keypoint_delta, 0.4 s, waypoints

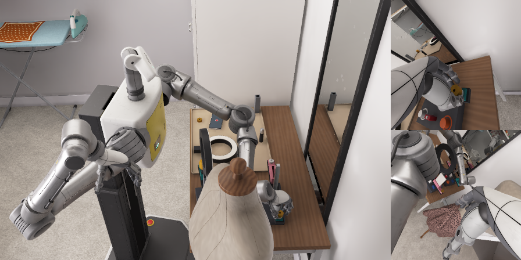R -281 945 844, -8 97 -21, 88 17 45, 104, tips 9 -10 133, 25 112 135, 7 113 135, -11 113 131. L 298 1363 1029, -1 100 2, -86 0 -52, 29, tips 16 -33 134, 25 -80 135, 7 -77 135, -11 -44 72. Base. Camera 1515, -2 65 76, 100 4 0

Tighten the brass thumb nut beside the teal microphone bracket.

R500500500t500500500i500500500m500500500r500500500 L499500501512500534485501465t501489497i500505499m500507498r500500497 B500500500
